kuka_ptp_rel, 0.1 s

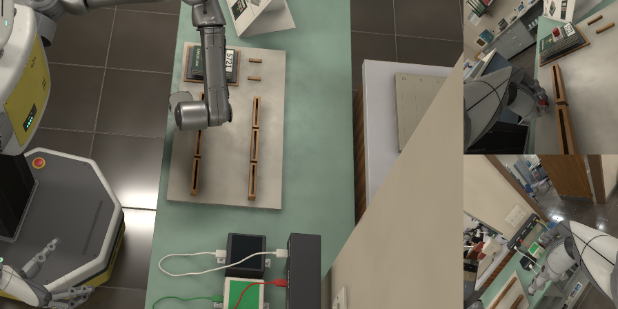R joints -8 59 65 125 -88 88 -92, 388 -430 373, 53 76 -37, 73 -64 -26, 104, tips 9 -10 133, 25 112 135, 7 113 135, -11 113 131. L joints 93 40 -108 96 -77 93 8, 483 167 31, 0 0 -100, 49 -87 0, 10, tips 16 -36 134, 26 -61 135, 7 -62 135, -11 -43 69. Torso joints 704. Base. Camera 719 -833 1799, -4 46 -89, 97 22 7

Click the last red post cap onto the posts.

L: PTP_REL {A1 0.52, A2 0.34, A3 0.24, A4 0.38, A5 0.40, A6 0.41, A7 0.01}
L: GRIP(0.0)
L: SET_index({index_x 0.3, index_y 1.2, index_z -0.1})
L: SET_ring({ring_x 0.0, ring_y 0.0, ring_z -1.5})
